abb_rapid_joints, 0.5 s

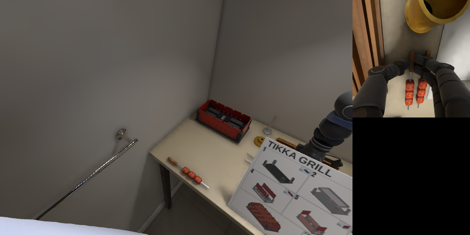R joints 108 40 -124 115 -65 11 -9, 643 -222 23, -14 2 -99, -98 16 15, 6, tips 0 -14 175, 15 15 177, -15 15 177. Torso joints 701. Base. Camera 128 35 662, 63 37 -69, 50 -87 -1
MoveAbsJ [108.0,39.6,-124.4,115.0,-65.2,11.4,-9.2], vmax, fine, tool0;
g_MoveTo 6.3;
Set_thumb [0.0,-13.9,174.9];
Set_index [15.2,15.0,177.1];
Set_middle [-15.2,14.8,177.4];
Set_torso [701.2];
Set_base [0.0,0.0,0.0];

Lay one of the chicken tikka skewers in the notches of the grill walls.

MoveAbsJ [108.9,39.8,-122.0,115.6,-66.4,13.1,-0.8], vmax, fine, tool0;
g_MoveTo 0.0;
Set_thumb [0.0,3.7,167.1];
Set_index [15.2,0.2,170.9];
Set_middle [-15.2,-0.2,171.3];
